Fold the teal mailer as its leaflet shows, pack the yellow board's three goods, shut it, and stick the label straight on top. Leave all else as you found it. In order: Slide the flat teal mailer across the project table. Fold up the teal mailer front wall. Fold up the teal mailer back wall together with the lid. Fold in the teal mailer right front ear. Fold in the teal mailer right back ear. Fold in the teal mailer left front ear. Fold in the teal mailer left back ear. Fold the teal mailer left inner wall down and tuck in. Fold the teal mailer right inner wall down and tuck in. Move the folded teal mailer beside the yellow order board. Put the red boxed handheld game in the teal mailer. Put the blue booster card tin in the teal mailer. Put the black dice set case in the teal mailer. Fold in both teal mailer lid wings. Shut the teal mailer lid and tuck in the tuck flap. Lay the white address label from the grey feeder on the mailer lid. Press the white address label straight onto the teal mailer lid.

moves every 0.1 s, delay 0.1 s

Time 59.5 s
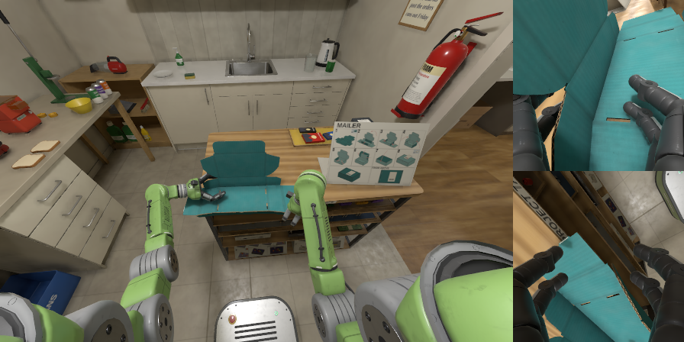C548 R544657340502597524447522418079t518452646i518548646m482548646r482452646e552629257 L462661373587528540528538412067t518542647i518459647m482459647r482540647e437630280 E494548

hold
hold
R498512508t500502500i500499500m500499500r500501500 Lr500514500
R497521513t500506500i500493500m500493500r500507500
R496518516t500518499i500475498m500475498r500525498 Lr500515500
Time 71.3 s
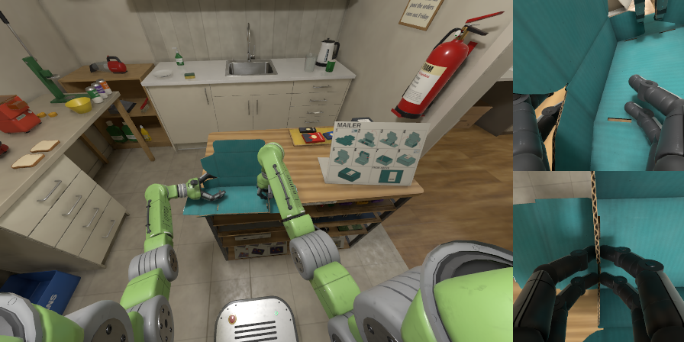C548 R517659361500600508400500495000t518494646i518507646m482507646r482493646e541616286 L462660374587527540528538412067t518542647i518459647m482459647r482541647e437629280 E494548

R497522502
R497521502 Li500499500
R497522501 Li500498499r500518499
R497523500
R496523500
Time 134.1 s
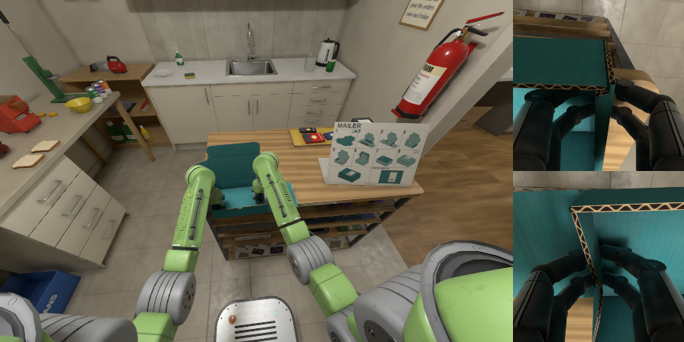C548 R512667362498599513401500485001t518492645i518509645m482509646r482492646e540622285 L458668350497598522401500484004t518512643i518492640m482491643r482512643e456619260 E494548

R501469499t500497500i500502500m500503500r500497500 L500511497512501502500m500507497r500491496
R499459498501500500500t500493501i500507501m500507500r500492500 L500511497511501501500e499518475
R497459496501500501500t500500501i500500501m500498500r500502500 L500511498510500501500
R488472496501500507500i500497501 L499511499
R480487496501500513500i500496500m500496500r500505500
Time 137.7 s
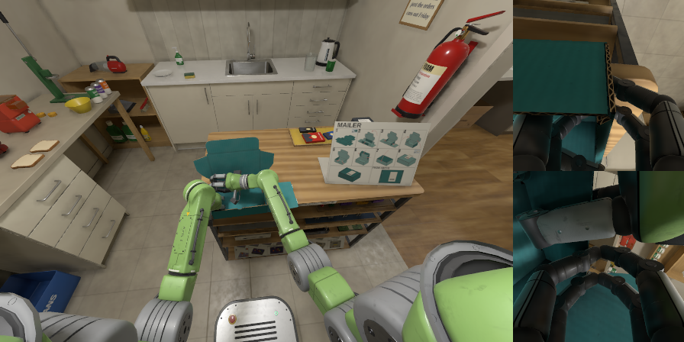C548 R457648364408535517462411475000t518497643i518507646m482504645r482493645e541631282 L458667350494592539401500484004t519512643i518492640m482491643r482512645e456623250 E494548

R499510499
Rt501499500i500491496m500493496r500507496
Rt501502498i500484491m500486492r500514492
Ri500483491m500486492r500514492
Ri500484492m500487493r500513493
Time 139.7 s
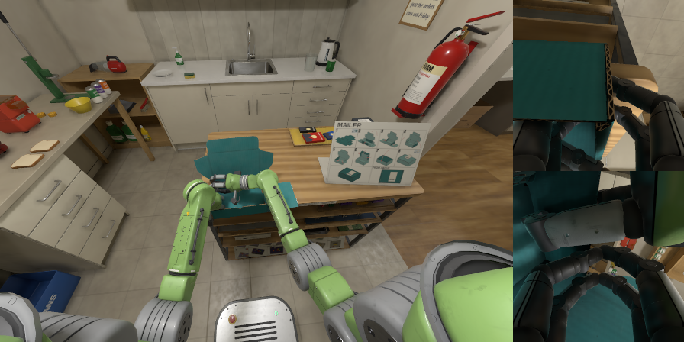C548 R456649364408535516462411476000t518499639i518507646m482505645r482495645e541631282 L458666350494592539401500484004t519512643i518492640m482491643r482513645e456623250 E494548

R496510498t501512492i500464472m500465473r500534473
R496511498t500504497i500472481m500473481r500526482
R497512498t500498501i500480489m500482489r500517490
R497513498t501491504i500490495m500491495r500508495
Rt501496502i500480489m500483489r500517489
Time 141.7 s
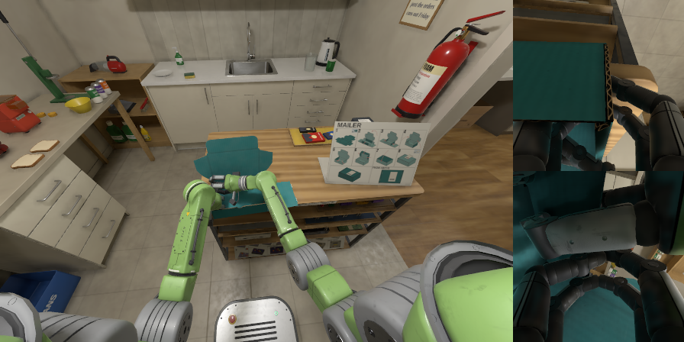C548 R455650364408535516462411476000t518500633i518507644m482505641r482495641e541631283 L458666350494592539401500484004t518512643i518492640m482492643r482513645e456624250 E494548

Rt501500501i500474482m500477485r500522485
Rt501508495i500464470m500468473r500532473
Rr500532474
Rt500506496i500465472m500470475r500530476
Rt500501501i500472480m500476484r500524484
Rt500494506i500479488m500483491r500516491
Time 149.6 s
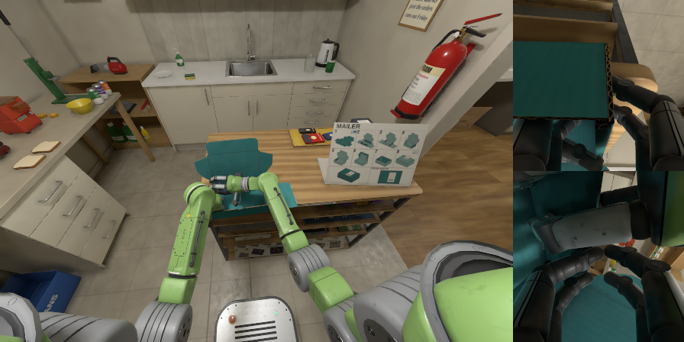C548 R457651364407533517463410476000t519499641i518514647m482514647r482485647e541631283 L458668350494591541401500485004t519513644i518493640m482493642r482513645e456624250 E494548

R499517499
R499512500 L499506502
R499508500 L499505502
R500504501t500454508i500501500m500501500 L499504502
R509495503t500451505i500506500m500507500r500494500
R520488506500500498500t499450501i500512500m500512500r500489500 L499503502
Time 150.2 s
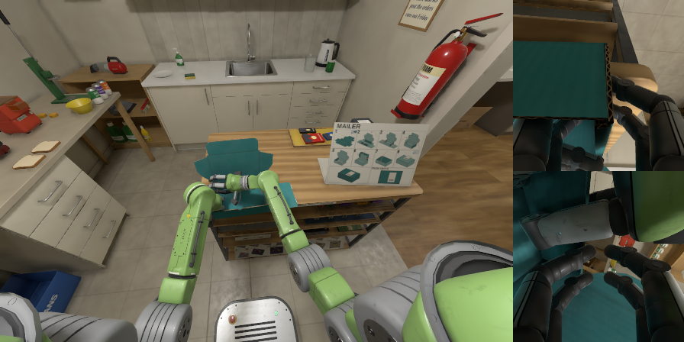C548 R457647363408535516462410476012t519486647i518515647m482514647r482485647e542630282 L458668350494591541401500485004t519513643i518493640m482493642r482513644e456624249 E494548

R533489502494499495500t499458498i500513500m500513500r500487500 L500503502500501500500
R540486497489498494500t499511498 L500503501500503500500i501516492
R545491492485497492500t500527500 L500503500501503500500
R546492491484496492500t500526499 L500503500501503500500
R546492491484496491500 L500503501501503500500i501517492m500513494r501481490
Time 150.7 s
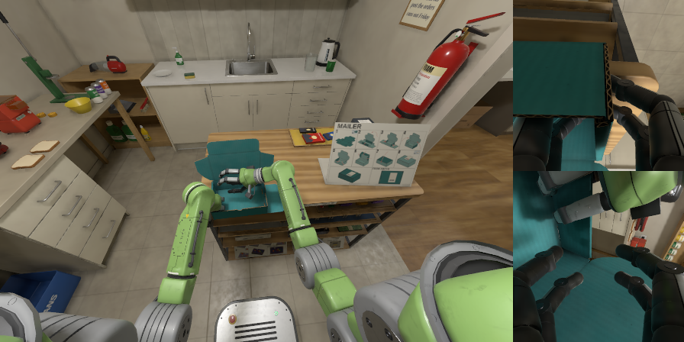C548 R476642361411546507454412490049t518463648i518528647m482528647r482472647e548626283 L458667349495591541401500488004t519512643i518492640m482493642r482513644e456624248 E494548

R546493492485497491500t500505499 L500503501501503500500
R547496493488497491500
R549500494492496491500 Lt499491496i501513494m500509496r501485493
R550504494497495491500 L499502501t500497499i500505498m500503499r500495498
R551506495501495491500 L500501501499501500500t500501500i500499500m500499500r500501500
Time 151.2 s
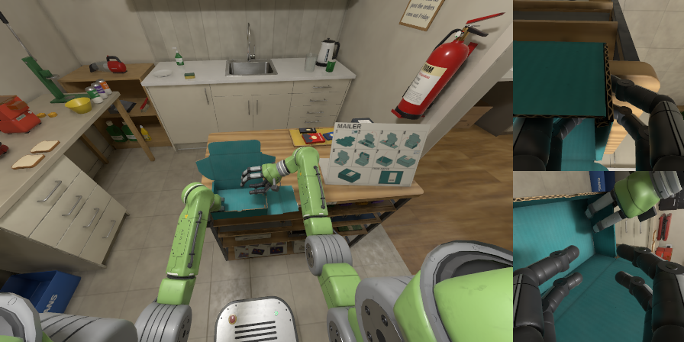C548 R501640357419559493441419505041t518471647i518529647m482528647r482471647e554618287 L458667349496591541400500491004t519512643i518492641m482492643r482513644e456624248 E494548

R551508495503495491500 L500500502495500500500m500499500r500501500
R551509495503495491500 L501498503490500499500t500502500i500499500m500499500r500502500
R551510494503496490500 L501497503487499499500t500502500i500498500m500498500r500502500
R551511493503496490500 L501496503486499499500t500502500
R548515492503496490500e510487498 L503497502486500500500t500510502i500489503m500487502r500510501e501492519
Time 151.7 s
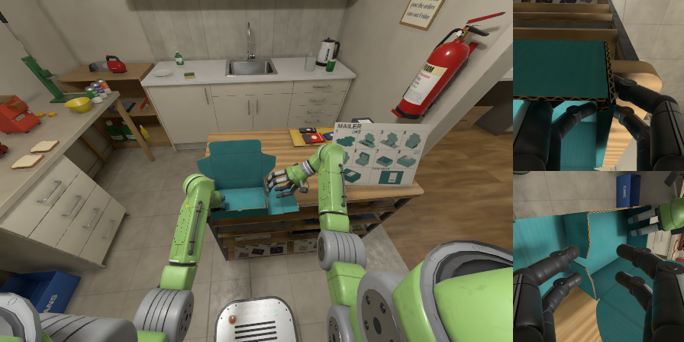C548 R528645354430571491429429496041t518471647i518529647m482528647r482471647e561614285 L459667350497596527400500490010t519516644i518490641m482490643r482516645e457619258 E494548

R545520491502497490500 L505497503487500501500t500516502i500482504m500480503r500516501
R541526488500497490500 L505499504487500503500i500482504m500482503r500514501
R536531485497497493500 L505500504489500503500t499508501i500487503m500488502r500509501
R531531482495496499500 L504501502493500501500
R525529479494495503500 L503502500m500497500
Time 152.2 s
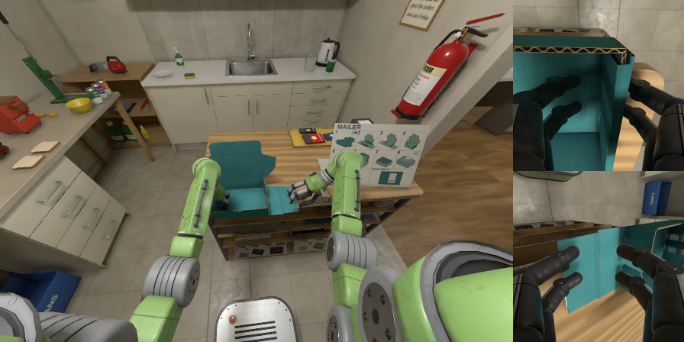C548 R550659349440579486421439492041t518471647i518529647m482528647r482471647e565615284 L461668351494600505401495491046t519532646i518470646m482469647r482531646e458614272 E494548

R514518485496497503500 L501504499i500498500r500501500
R505506493498499501500 L500506498t500501500
L499507498
L498508499i500498501
L498509499i500497502
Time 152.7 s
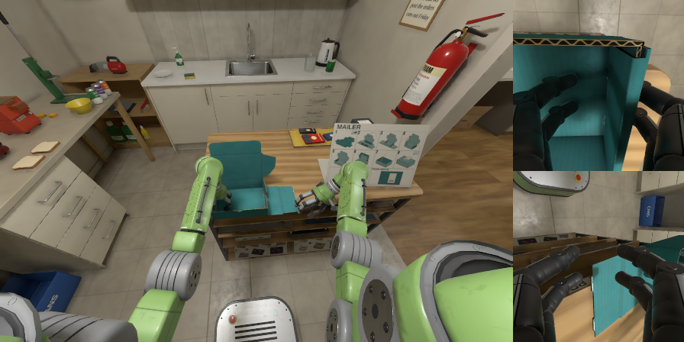C548 R556666344438576480424436492041t518471647i518529647m482528647r482471647e567615285 L462669352495600504401496491048t518533646i518469645m482467646r482533647e458615273 E494548

L498511499
Li500496503
L498511498500499502500m500499501
Li500495504
Li500494504
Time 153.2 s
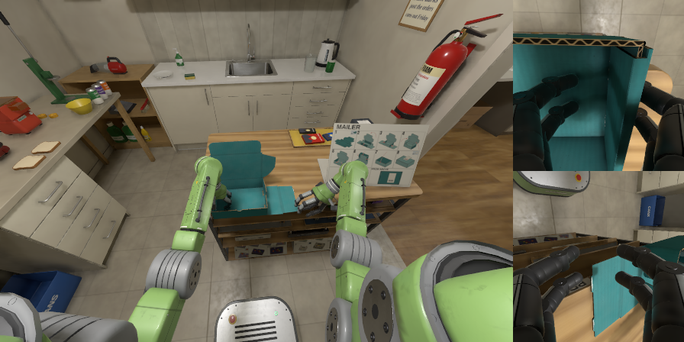C548 R555666345438576480424436492041t518471647i518529647m482528647r482471647e567615286 L462669353496600504400497491047t518533646i518470645m482468646r482533647e458615274 E494548

Li500493504m500498501
hold
R499499499 Li500492504
R499498499
Li500491504
Lm500498500
R498500500 Li500490504
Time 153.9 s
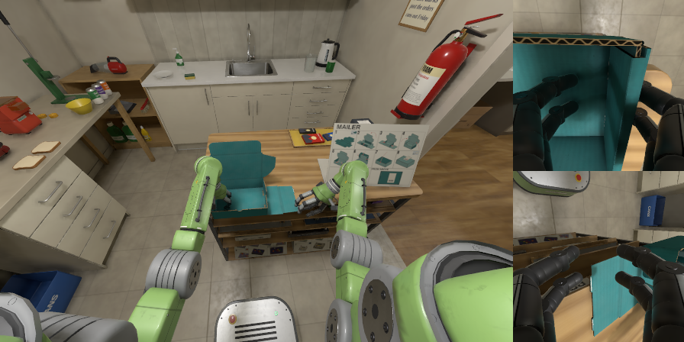C548 R555665344438576480424436492041t518471647i518529647m482528647r482471647e567615285 L462669353497600504400497491048t518533646i518469645m482467647r482533647e458615274 E494548

Lm500498500
R496504500 Li500489504
R490516501e497508499 Li500489504
R484521502e495509499 Li500488505m500501500
R480514503e493506498
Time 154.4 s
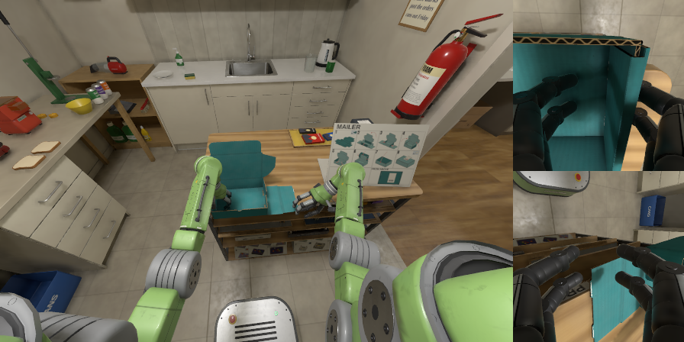C548 R552670345438576480424436492041t518471647i518529647m482528647r482471647e565617285 L462668353497600504400497491048t518533646i518469646m482466647r482533647e458614274 E494548

R477504503
R476500503 Li500487504
R479495503 Li500486503
R487484502
R493477501500501498500 Li500486503
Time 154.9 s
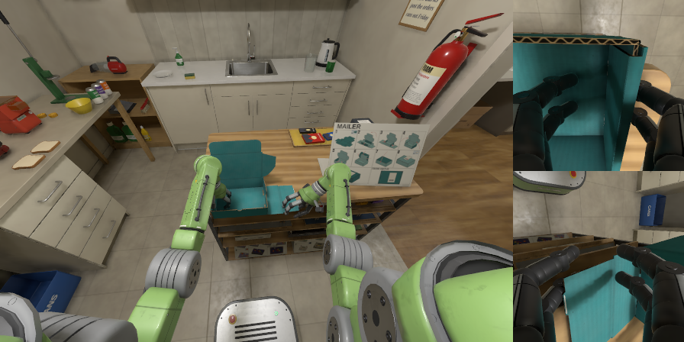C548 R542668346438576480423436492041t518471647i518529647m482528647r482471647e562616284 L462668353497600504400497491049t518533646i518468647m482467647r482533647e458614274 E494548

R494479500502501491500 Li500486503
R492484499504502486500 Li500485503
R490485499506503485500
R490485498508503485500 Li500484503
R489485498509504486500r500501499
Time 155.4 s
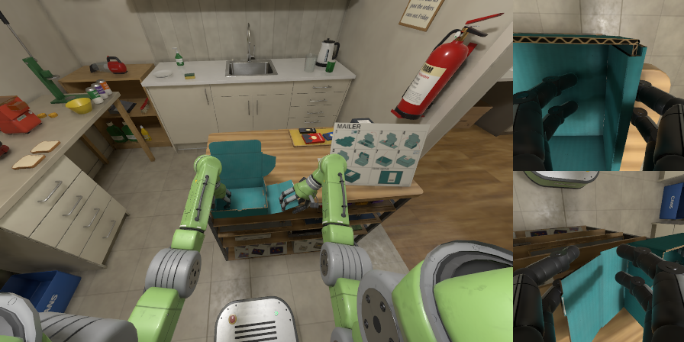C548 R539659345456589490411455491041t518471647i518529647m482528647r482471647e557614276 L462668353497600504400497491049t518533646i518468647m482467647r482533647e458614274 E494548

R488485498510504486500
R487486498510503486500
R485487499510503486500 Li500484502
R483487499510502486500r500502500
R480486499510501487500r500503500
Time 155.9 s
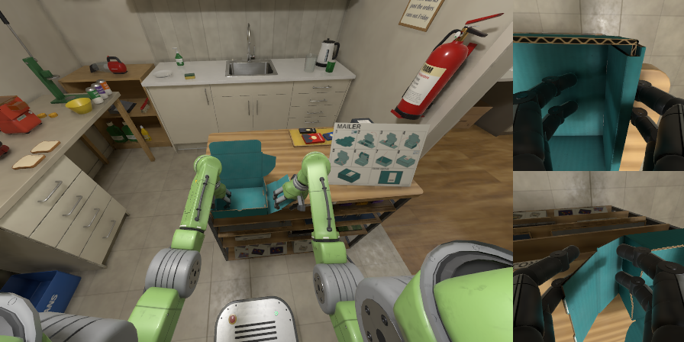C548 R532652345481598510402482491041t518471647i518529647m482528647r482470647e552617267 L462668353497600504400497491050t518533646i518467646m482467647r482533647e458614274 E494548

R475484499510501487500 Li500484503
R470484498509501489500 Li500484503
R466485498507500493500r500504499
R465489498505500496500
R466493499503500498500 Li500483503
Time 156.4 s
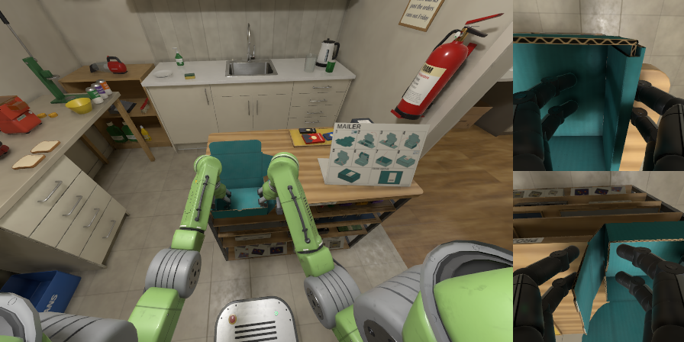C548 R517644344497597525400500491041t518471647i518529647m482528647r482471647e547617265 L462668353497600504400497491050t518533646i518467646m482467647r482533647e458614274 E494548

R468498499
R470503500499500500500
R473509500497500501500
R476513499
R488510500t500498500i500503500m500503500r500503500
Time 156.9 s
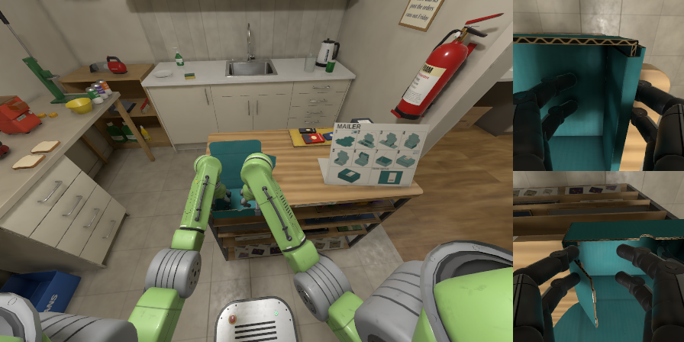C548 R502646343498597524400500491041t518471647i518529647m482528647r482467647e542616269 L461668353496600504400497491050t518533646i518467646m482467647r482533647e458614274 E494548

R515496502501499500500
R539485504t500496500i500504500m500505500r500502500
R551485505501500501500t500495500i500505500m500505500r500498500
R553487507501500501500r500496500 Li500483504
R552485508502500500500
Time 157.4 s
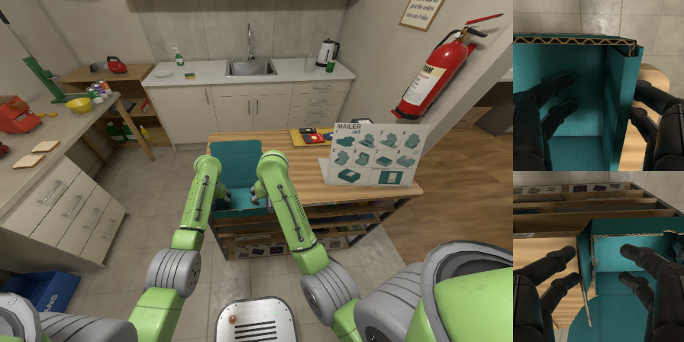C548 R520641345497597526400499491052t518466647i518534647m482534647r482468647e547615265 L462668353497600504400497491050t518533646i518467646m482467647r482533647e458614274 E494548

R551484511502500499500r500497500
R550489514
R550495518
R551500521498500499500
R549506521497500499500
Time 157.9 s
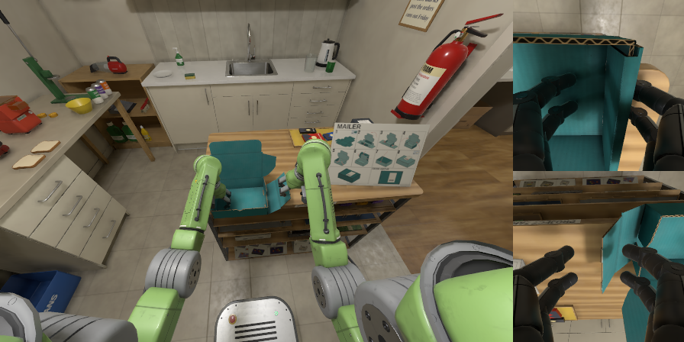C548 R546636352497596526401499490054t518465647i518535647m482535647r482465647e553613269 L462668353497600504400497491050t518533646i518467647m482467647r482533647e458614275 E494548

R542515520496501499500
R532527517496501499500 Li500482502
R520540514495500498500
R510542510495500498500
R503526505
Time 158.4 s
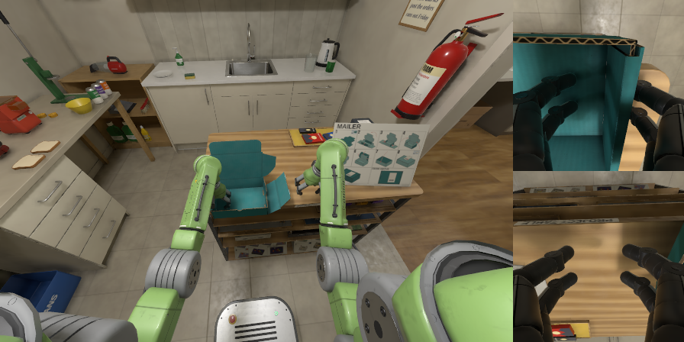C548 R561651360498598518400500490054t518465647i518535647m482535647r482465647e556617278 L461668353497600504400497491050t518533646i518467647m482467647r482533647e458614274 E494548

hold
hold
hold
hold
R500501501
R501501501
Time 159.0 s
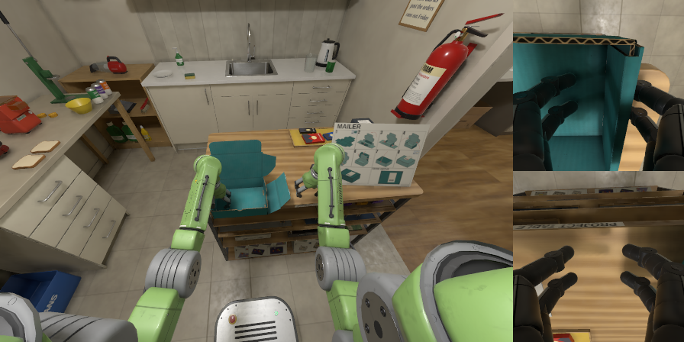C548 R561653360499598518400500491054t518465647i518535647m482535647r482465647e556618278 L461668353497600504400497491050t518533646i518467646m482467647r482533647e458614274 E494548

R501501501
hold
hold
R484498500t500501500i500499500m500499500r500501500
R469495500
R462493499 Li500481502
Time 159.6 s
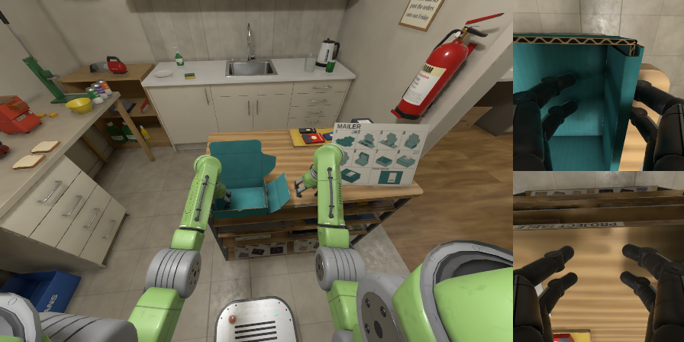C548 R557653360499598518400500491053t518465647i518535647m482535647r482465647e554617277 L461668353497600504400497491050t518533646i518467646m482467647r482533647e458614274 E494548

R463493499
R467492498
R471490499t500503500i500497500m500497500r500503500
R474489499t500504499i500493499m500494499r500506499 Li500482503
R476490499t500516496i500477494m500477494r500523494
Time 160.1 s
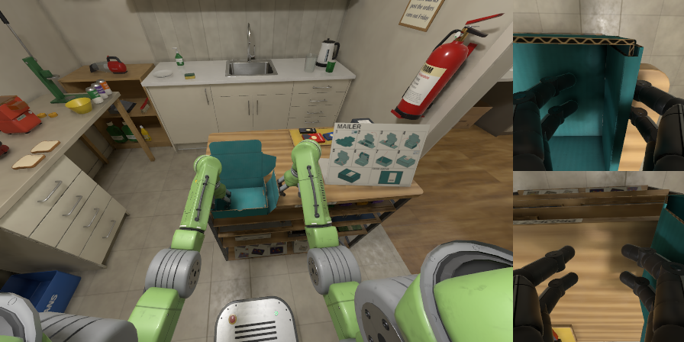C548 R539648359499598518400501491049t518467647i518533647m482533647r482467647e550614277 L461668353497600504400497491051t518533646i518466646m482467647r482533647e458614274 E494548

R477490498t500528490i500461483m500461484r500539484
R476490498t500528490i500463483m500462483r500538483
R469491498t500488504i500520506m500516506r500484506
R463495498i500535512
R465502498i500539510m500522507r500478507
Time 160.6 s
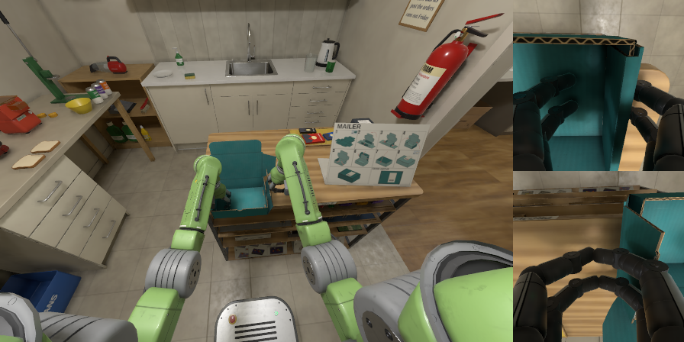C548 R525643358499598518400501491013t518482644i518511642m482512643r482487643e545610279 L461668353497600504400497491050t518533646i518467646m482467647r482533647e458614274 E494548

R472508498t500494501i500526503
R478514498i500516500
R483517499i500511500
R488520500i500507500
R493521500i500502500
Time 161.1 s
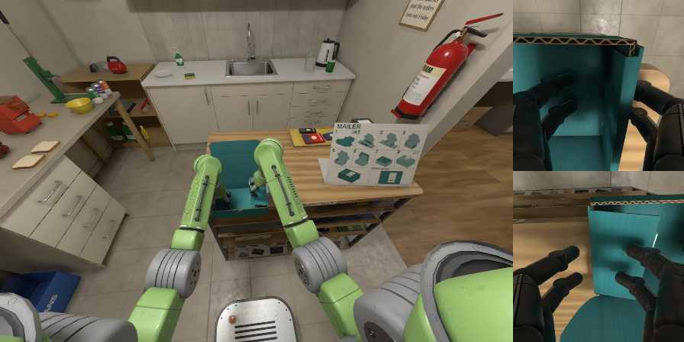C548 R512648356499598517400501491054t518471647i518541647m482528647r482471647e541612279 L461668353497600504400497491051t518533646i518467646m482467647r482533647e458614274 E494548

R496522500i500498500
R499522500i500495500
R499521501t500504499i500499499m500495499r500505499e501513498 Le502505496
R499520501499500500500t500517495i500480496m500477493r500524492 Li500482504
R499514501496500500500t500529489i500461487m500462483r500541482
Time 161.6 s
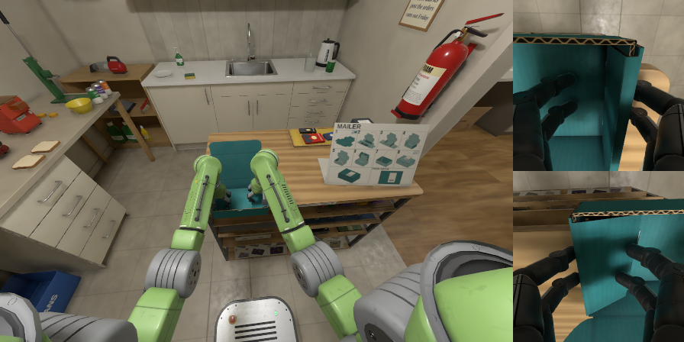C548 R511658356499598517400500491051t518471646i518538647m482527646r482471646e541617278 L461667353497600504400497491050t518533646i518467646m482467647r482533647e458613274 E494548

R498509501493500500500r500538483
R496508501494499501500t500526489i500476490m500472485r500537483
R496507500i500487496m500477489 Li500477503
R497508500t500523490i500486495m500476488r500534484 Li500476503
R498509500t500523489i500484493m500474486r500535483 Li500475502
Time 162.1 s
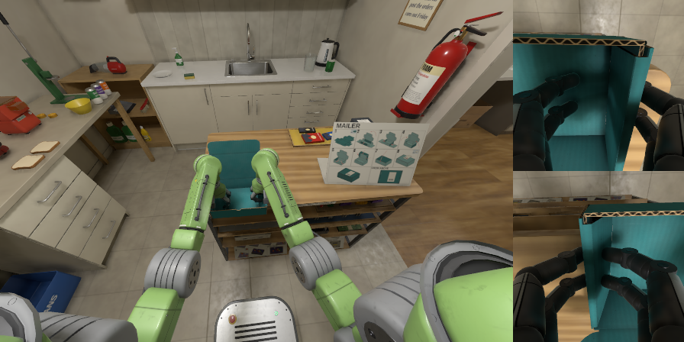C548 R512660357499599512400500490012t518483644i518511640m482510641r482483643e541615281 L461667353496600504400496491047t518533646i518470647m482467647r482533647e457613275 E494548

R499509500t500524489i500483492m500473485r500535482 L500513499
R500509500t500524488i500482491m500472484r500536480 Li500475502
R502509501t500525487i500481490m500471482r500537479
R503509501t500525487i500479490m500470482r500537479 Li500476501
R503509501t500526486i500478489m500468481r500538478 Li500476501
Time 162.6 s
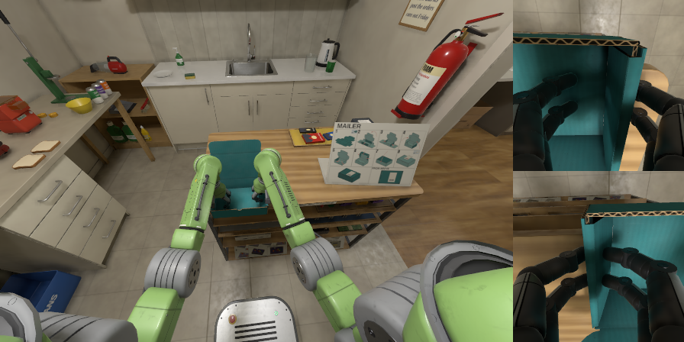C548 R513660357498599512400499490012t518484644i518512641m482511641r482484643e542616281 L461667353496600504400497491050t518533646i518468647m482467647r482533647e458613275 E494548

Ri500476488m500467480r500538477
hold
Ri500475487m500466479r500538477
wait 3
R502507501
R502506501
R502504501
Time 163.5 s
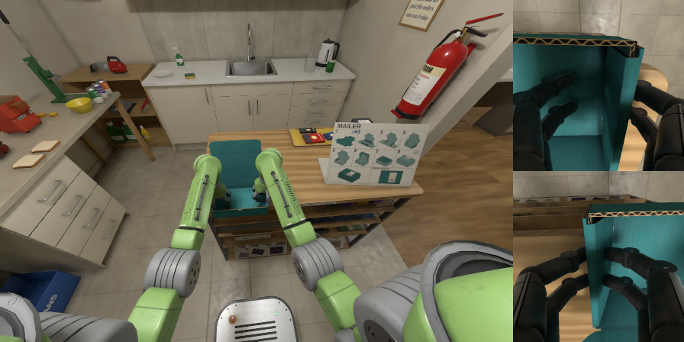C548 R514660357497599512400498490012t518485644i518513641m482511642r482485643e542616281 L461667353496600504400497491050t518533646i518467646m482467647r482533647e458613275 E494548

R502502500
Li500477502
Ri500474486m500465477
hold
hold
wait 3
